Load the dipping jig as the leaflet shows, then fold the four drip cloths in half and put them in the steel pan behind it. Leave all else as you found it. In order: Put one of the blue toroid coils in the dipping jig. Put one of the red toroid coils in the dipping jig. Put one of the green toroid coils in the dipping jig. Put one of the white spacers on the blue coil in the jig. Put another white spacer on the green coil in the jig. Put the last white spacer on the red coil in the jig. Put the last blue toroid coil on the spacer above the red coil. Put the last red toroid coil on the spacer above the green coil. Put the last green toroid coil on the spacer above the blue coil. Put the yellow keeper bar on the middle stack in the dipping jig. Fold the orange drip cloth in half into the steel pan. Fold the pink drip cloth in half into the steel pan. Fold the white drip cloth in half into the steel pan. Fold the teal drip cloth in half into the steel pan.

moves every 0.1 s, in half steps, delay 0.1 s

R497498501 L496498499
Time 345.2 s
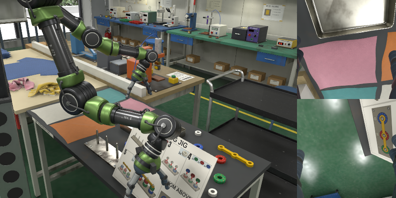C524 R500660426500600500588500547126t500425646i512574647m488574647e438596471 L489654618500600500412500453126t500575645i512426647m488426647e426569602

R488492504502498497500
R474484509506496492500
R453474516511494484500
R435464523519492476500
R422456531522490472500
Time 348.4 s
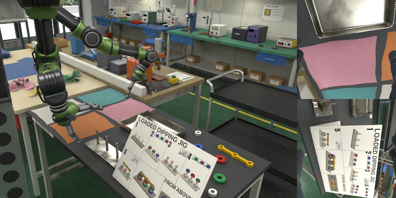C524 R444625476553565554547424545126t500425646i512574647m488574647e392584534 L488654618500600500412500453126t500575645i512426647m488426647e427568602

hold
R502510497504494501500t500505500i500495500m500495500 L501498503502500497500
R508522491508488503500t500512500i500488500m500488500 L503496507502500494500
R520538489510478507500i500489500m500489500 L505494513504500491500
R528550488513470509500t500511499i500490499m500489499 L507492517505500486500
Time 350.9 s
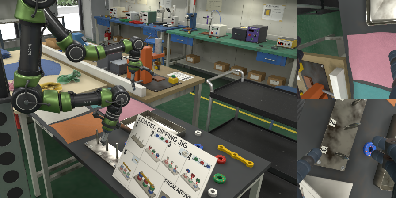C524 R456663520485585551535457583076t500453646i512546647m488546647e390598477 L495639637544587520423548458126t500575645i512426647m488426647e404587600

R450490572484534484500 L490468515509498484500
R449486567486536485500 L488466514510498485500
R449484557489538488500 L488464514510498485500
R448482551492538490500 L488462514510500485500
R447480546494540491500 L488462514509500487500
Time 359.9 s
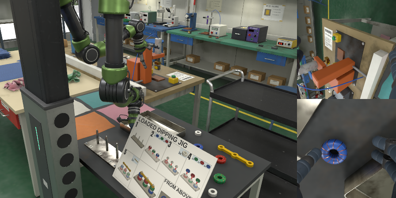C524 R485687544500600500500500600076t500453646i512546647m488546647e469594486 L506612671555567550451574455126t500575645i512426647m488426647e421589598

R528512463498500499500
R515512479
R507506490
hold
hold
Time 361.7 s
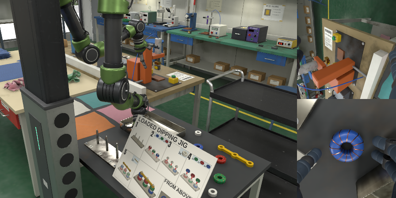C524 R490694538500600500500500600076t500453646i512546647m488546647e468594485 L506612671555567550451574455126t500575645i512426647m488426647e421589598

hold
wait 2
R498500499t500501500i500499500m500499500
Rt500505500i500495500m500495500
hold
Rt500505500i500495500m500495500
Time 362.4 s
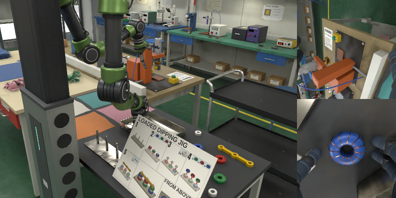C524 R490696538500600500500500600074t500454646i512545647m488545647e468594486 L506612671555567550451574455126t500575645i512426647m488426647e421589598

Rt500505500i500495500m500495500
Rt500505500i500495500m500495500
Rt500505500i500495500m500495500
Rt500505500i500495500m500495500
Rt500505500i500495500m500495500
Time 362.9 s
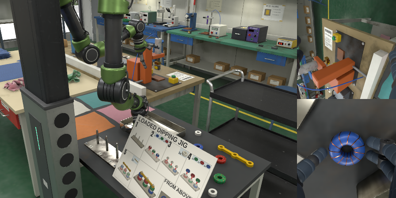C524 R490696538500600500500500600057t500462646i512537647m488536647e468594486 L506612671555567550451574455126t500575645i512426647m488426647e421589598

Rt500505500i500495500m500495500
Rt500505500i500495500m500495500
Rt500502500i500499500m500499500
Rt500506499i500495499m500495499
Rt500512497i500491498m500491498
Rt500514497i500489498m500489498
Rt500514497i500489498m500488498
hold
Ri500489498
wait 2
R500482500
R498464499503502499500
R492446494503508499500
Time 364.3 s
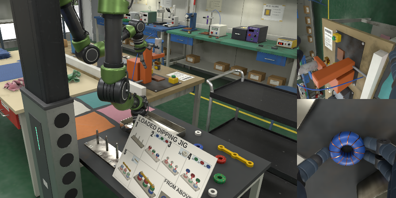C524 R490695538500600500500500600047t500468645i512532647m488532647e468594486 L506612671555567550451574455126t500575645i512426647m488426647e421589598

R484436489504518498500
R474438485506526499500
R466446479507532500500
R461452476508534498500
R459456474508536498500
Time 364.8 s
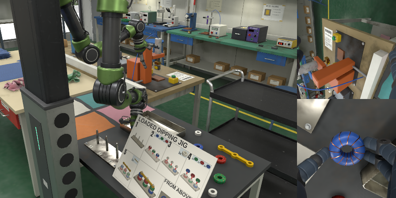C524 R487684536501600503512497599047t500468645i512532647m488532647e465592477 L506612671555567550451574455126t500575645i512426647m488426647e421589598

R458454473508536498500
R458454473508536498500
R458452473507536500500
R456456472504536501500
R454464471501534503500
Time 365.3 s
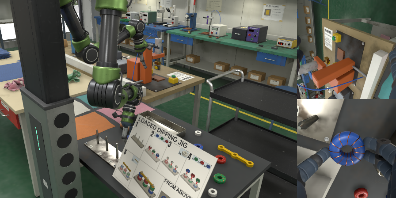C524 R479674531504600508537491592047t500468645i512532647m488532647e463588464 L506612671555567550451574455126t500575645i512426647m488426647e421589598

R453474470497534505500
R451486469493534507500
R451494469490532508500
R458498473488528506500
R466500479491522506500
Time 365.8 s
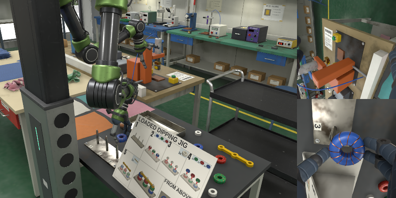C524 R469669525503600505559495581047t500468645i512532647m488532647e464585456 L506612671555567550451574455126t500575645i512426647m488426647e421589598

hold
hold
R497500498499502502500
hold
hold
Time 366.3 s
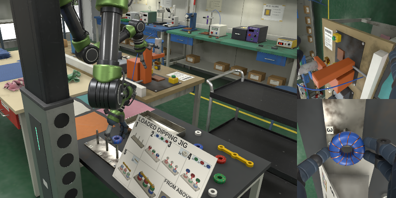C524 R465670522500600500567499575047t500468645i512532647m488532647e465585455 L506612671555567550451574455126t500575645i512426647m488426647e421589598

R497498501
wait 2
R498500499
R496506499
R496510499
R496512499
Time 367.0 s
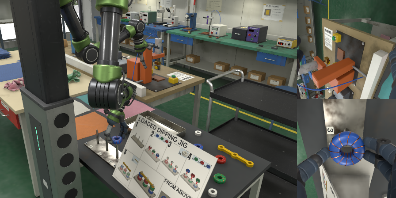C524 R465670522500600500567500574047t500468645i512532647m488532647e465585455 L506612671555567550451574455126t500575645i512426647m488426647e421589598

R498514499
R498514499
R498514499
R498514499
R499514497
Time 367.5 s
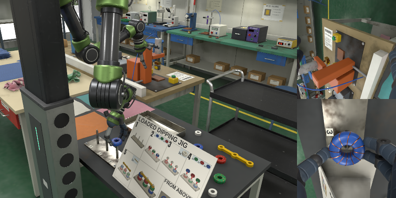C524 R465673522500600500567500574047t500468645i512532647m488532647e466585456 L506612671555567550451574455126t500575645i512426647m488426647e421589598

R498514499
R498512499
R498512499
R498512499
R498514499
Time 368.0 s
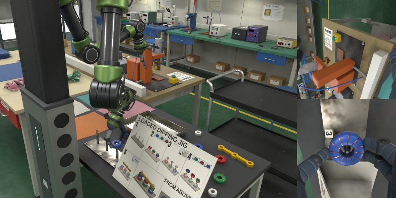C524 R465676522500600500567500574047t500468645i512532647m488532647e466586457 L506612671555567550451574455126t500575645i512426647m488426647e421589598

R498514499
R498514499
R498514499
R498514499
R498514499
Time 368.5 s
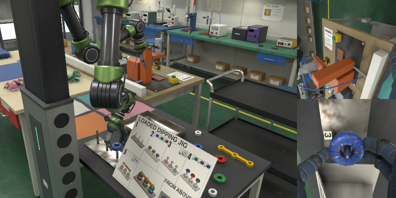C524 R465679522500600500567500574047t500468645i512532647m488532647e466586458 L506612671555567550451574455126t500575645i512426647m488426647e421589598

R498512499
R498512499
R498514499
R498514499
R498514499
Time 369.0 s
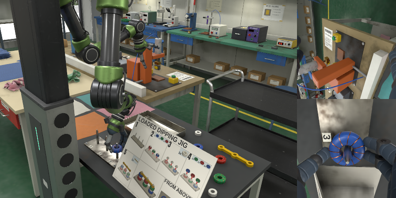C524 R465683522500600500567500574047t500468645i512532647m488532647e466587459 L506612671555567550451574455126t500575645i512426647m488426647e421589598

R498512499
R498514499
R499512502
R498514499
R498514499
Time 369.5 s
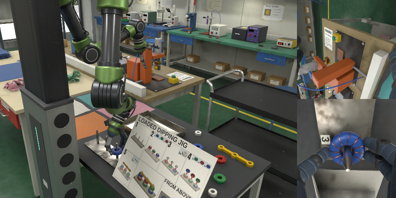C524 R465686522500600500567500574047t500468645i512532647m488532647e466588461 L506612671555567550451574455126t500575645i512426647m488426647e421589598

R498514499
R498512499
R498514499
R498514499
R498514499
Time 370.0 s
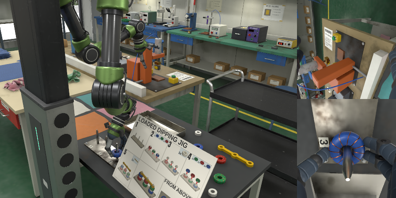C524 R465689522500600500567500574047t500468645i512532647m488532647e467588462 L506612671555567550451574455126t500575645i512426647m488426647e421589598

R498512499
R498512499
R500512500
R498512499
R498510499
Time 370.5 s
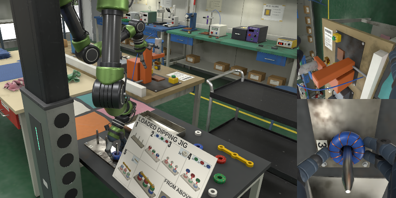C524 R465692522500600500567500574047t500468645i512532647m488532647e467589464 L506612671555567550451574455126t500575645i512426647m488426647e421589598

R498510499
R498508499
R498498499
hold
hold
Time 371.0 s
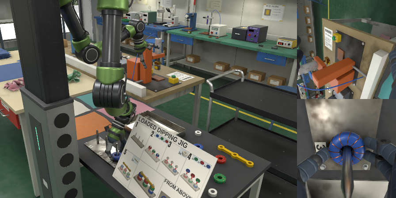C524 R465693522500600500567500574047t500468645i512532647m488532647e467589465 L506612671555567550451574455126t500575645i512426647m488426647e421588598

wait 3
Rt500512497
R498500499t500506499i500495499m500495499
Rt500499500i500501500m500501500
Rt500498500i500502500m500502500
Rt500497500i500503500m500503500
Rt500497500i500504500m500504500
Rt500492500i500508500m500508500
Rt500488500i500511500m500511500
hold
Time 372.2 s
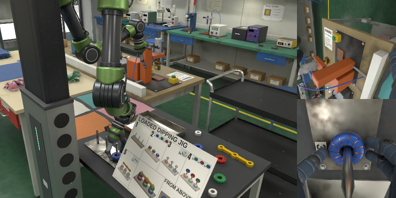C524 R465693522500600500567500574058t500463645i512537647m488537647e467589465 L506612671555567550451574455126t500575645i512426647m488426647e421589598

hold
hold
hold
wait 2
R498480499
R498456499
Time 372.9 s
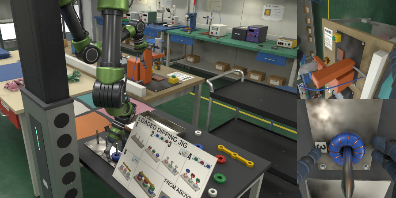C524 R465693522500600500567500574076t500453645i512546647m488546647e467589465 L506612671555567550451574455126t500575645i512426647m488426647e421589598

R498426499
R502406501
R511400505502500497500
R525408513502500494500
R552440526502502487500
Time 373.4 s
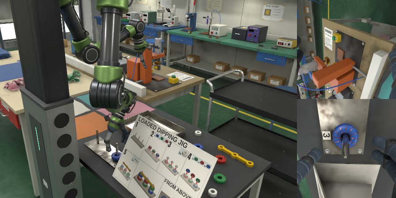C524 R466677523501600501567499574076t500453645i512546647m488546647e466586458 L506612670555567550451574455126t500575645i512426647m488426647e421589598

R576472541500504483500
R592502549500504483500
R600516549500506486500
R605522538502506489500
R609524525503504492500
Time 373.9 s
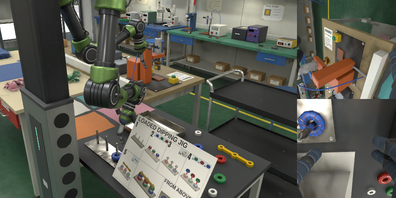C524 R482674531510599501568492573076t500453645i512546647m488546647e461589465 L506612671555567550451574455126t500575645i512426647m488426647e421588598

R613520505505504496500
R614516489
R613510474504502501500
R613508464503502502500
R612504458
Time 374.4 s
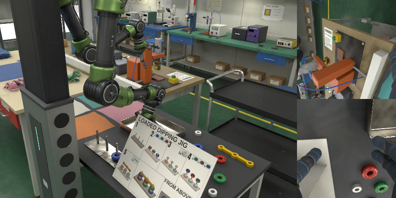C524 R506677531511599504570489571076t500453645i512546647m488546647e458592479 L506612671555567550451574455126t500575645i512426647m488426647e421589598

R610504457502500504500
R609506459499500504500
R609514461498502506500
R606528466494502508500
R599542469493502510500
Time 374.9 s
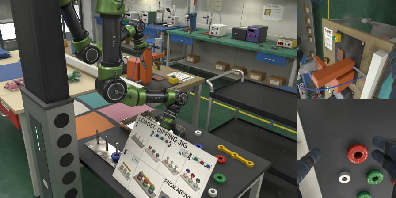C524 R529679523507600505571492570076t500453645i512546647m488546647e464594492 L506612671555567550451574455126t500575645i512426647m488426647e421589598

R578546476493502510500
R557544481493502510500
R530528489495502507500
hold
hold
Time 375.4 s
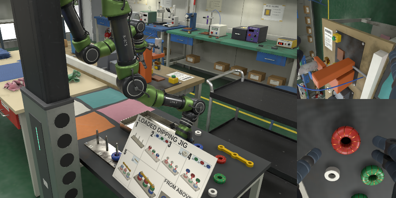C524 R543688519500600501572500569076t500453645i512546647m488546647e483593501 L507612671555567550451574455126t500575645i512426647m488426647e421589598

hold
hold
hold
R500502500
R500508500
R497512501
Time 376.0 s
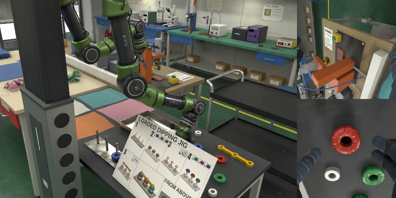C524 R543688519500600500573500569076t500453645i512546647m488546647e484593501 L506612670555567550451574455126t500575645i512426647m488426647e421589598

R497514501
R496514499
R497512501
R497514501
R497514501
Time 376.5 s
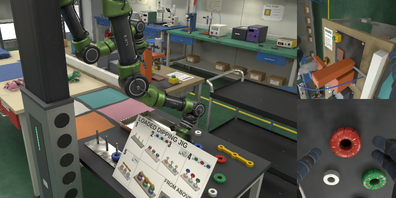C524 R542691519500600500573500569076t500453645i512546647m488546647e485593502 L506612670555567550451574455126t500575645i512426647m488426647e421589598

R498514499
R498512499500502500500
R498512499
R497514501
R497514501
